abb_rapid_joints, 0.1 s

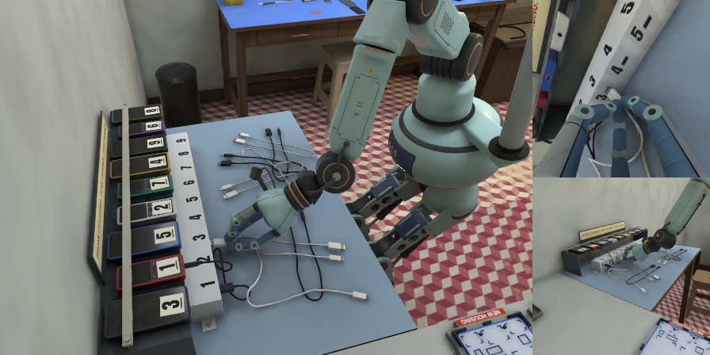R joints -34 40 100 -124 38 -35, 598 298 30, 84 1 -55, -54 -2 -84, 0, tips 0 -6 145, 9 2 149, -9 1 149. Torso joints 203. Base. Camera 659 833 672, -18 -73 -66, -97 24 0
MoveAbsJ [-34.5,40.4,100.1,-124.2,38.2,-35.4], vmax, fine, tool0;
g_MoveTo 0.1;
Set_thumb [0.0,-6.3,145.0];
Set_index [8.9,1.6,149.2];
Set_middle [-8.7,1.3,148.7];
Set_torso [203.3];
Set_base [0.0,0.0,0.0];

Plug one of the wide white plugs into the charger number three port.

MoveAbsJ [-34.1,40.8,99.2,-123.9,37.7,-36.1], vmax, fine, tool0;
g_MoveTo 0.0;
Set_thumb [0.0,-6.9,145.2];
Set_index [5.1,-0.4,147.5];
Set_middle [-5.1,-0.7,146.7];
Set_base [0.1,0.1,0.0];
